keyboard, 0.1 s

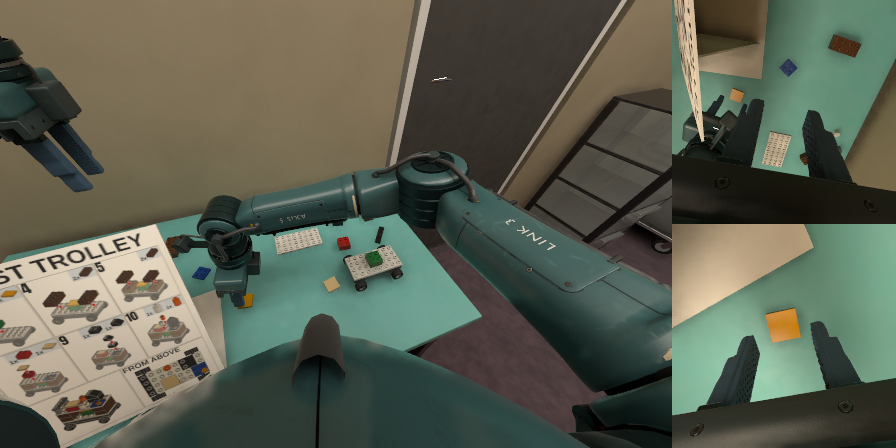R -206 447 237, -17 98 -2, -16 0 99, 47. L -368 184 281, 0 100 0, -33 0 94, 36. Base. Head -3 46. Camera 501, 0 72 70, 100 0 0

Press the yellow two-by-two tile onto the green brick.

R> a1 f5
